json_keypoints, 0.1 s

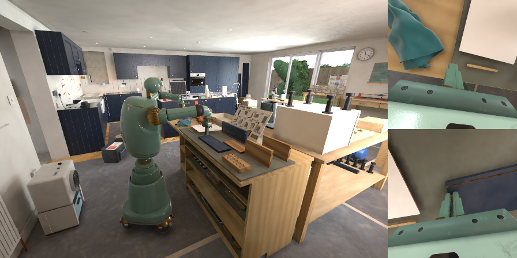R 578 -106 897, 0 0 -100, 1 -100 0, 6. L 503 241 985, 26 -2 -97, 0 -100 2, 0. Base. Camera -127 -1356 1431, 39 86 -32, 91 -42 -1
{"right": {"points": [578.5, -106.1, 1016.7, 578.3, -93.0, 896.7, 578.5, -119.3, 896.7]}, "left": {"points": [472.2, 243.3, 1101.2, 503.4, 230.9, 985.5, 503.4, 250.9, 985.1]}, "base": [0.0, 0.0, 0.000]}

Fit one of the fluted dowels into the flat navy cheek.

{"right": {"points": [579.2, -106.2, 1014.1, 579.3, -85.7, 894.1, 579.6, -127.0, 894.2]}, "left": {"points": [472.7, 243.0, 1101.1, 503.8, 230.6, 985.4, 503.9, 250.7, 985.0]}, "base": [0.0, 0.1, 0.000]}
